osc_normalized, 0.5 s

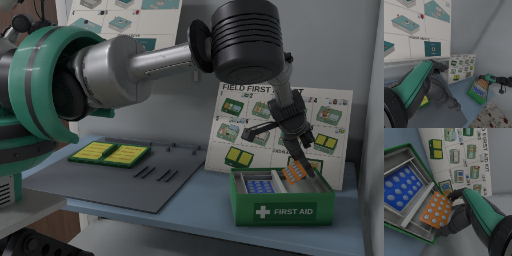R 473 -541 130, 20 -44 -88, 91 41 1, 89, tips 15 -7 124, 24 98 125, 6 97 125, -10 43 56, -22 42 51. L 439 34 386, -11 -83 -55, -98 17 -7, 96, tips 15 12 123, 21 -106 124, 4 -106 125, -13 -107 122, -28 -104 102. Base. Camera -470 -656 507, 87 39 -29, 41 -91 -1

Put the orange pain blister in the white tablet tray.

[-0.002, -0.007, -0.041, 0.085, 0.041, -0.013, -0.55, 0.000, 0.000, 0.000, 0.000, 0.000, 0.000, 0.000, 0.000, 0.000, 0.000, 0.000, 0.000, 0.000, 0.000, 0.000, 0.000, 0.000, 0.000, 0.000, 0.000, 0.000, -1.00, 0.000, 0.000, 0.000, 0.000, 0.000, 0.000, 0.000, 0.000, 0.000, 0.000, 0.000, 0.000, 0.000, 0.000, 0.000, 0.000, 0.000, 0.000]
